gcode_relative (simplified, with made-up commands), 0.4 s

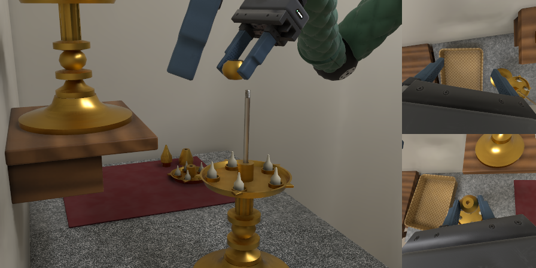R 679 -124 1111, 62 26 -74, 38 -92 0, 40. L 803 142 1154, 35 5 -93, -19 -97 -13, 110. Base. Camera 876 545 1205, -20 -94 -27, -98 21 0

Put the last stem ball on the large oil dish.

T1 G91 G1 X-9.4 Y16.8 Z0.5 A0.0 B0.0 C0.0 S1.1
T2 G91 G1 X-0.1 Y0.5 Z0.0
